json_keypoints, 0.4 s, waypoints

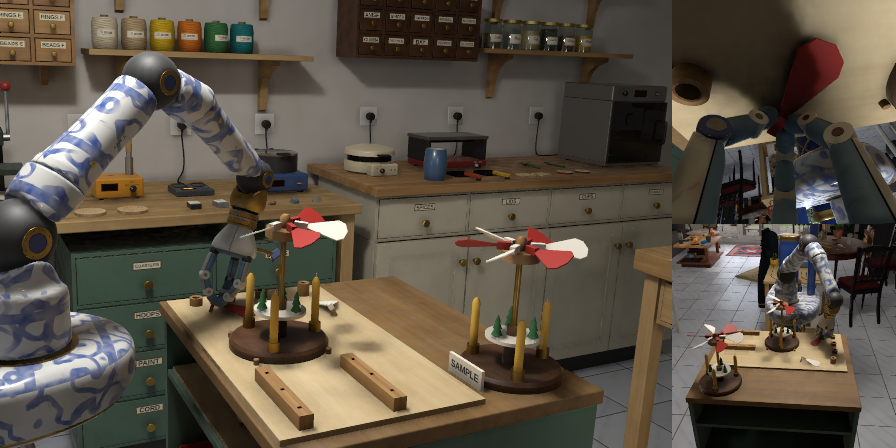R 431 204 38, -34 -18 -92, -46 -83 33, 5, tips 0 -14 146, 3 6 145, -8 6 144. Base. Camera 0 -1167 519, 43 87 -22, 90 -44 4
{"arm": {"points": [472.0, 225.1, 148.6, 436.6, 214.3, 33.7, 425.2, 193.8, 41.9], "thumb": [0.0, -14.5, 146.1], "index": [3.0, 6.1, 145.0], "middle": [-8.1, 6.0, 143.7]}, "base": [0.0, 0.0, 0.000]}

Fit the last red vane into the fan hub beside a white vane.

{"arm": {"points": [471.7, 222.6, 173.3, 435.2, 210.0, 59.2, 427.0, 192.9, 65.5], "thumb": [0.0, 0.9, 138.1], "index": [-7.9, -9.0, 135.2], "middle": [4.6, -2.5, 135.5]}, "base": [0.0, 0.1, 0.000]}
